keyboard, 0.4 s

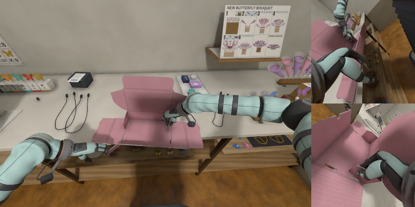R 73 504 363, 0 100 0, -95 0 31, 0, tips 13 32 104, 18 40 105, 7 41 104. L -233 501 198, 14 99 7, -89 16 -43, 51, tips 13 -5 105, 15 -70 105, 5 -66 105. Base. Camera 1369, 1 70 72, 100 -1 0

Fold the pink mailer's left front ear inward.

L> d39 r39 w12 i2 q2 l4 z6 index -1 -1 0 middle -1 -7 -1
